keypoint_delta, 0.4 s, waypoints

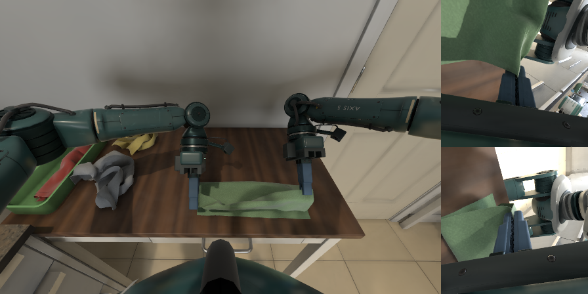R 206 357 243, 0 62 -78, 0 -78 -62, 2. L -63 375 218, 0 69 -72, 0 -72 -69, 2. Base. Head 0 42. Camera 1283, 0 67 74, 100 0 0

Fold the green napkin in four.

R500505505500491491500481489 L500499500500499498500505505 B500500500 E500502
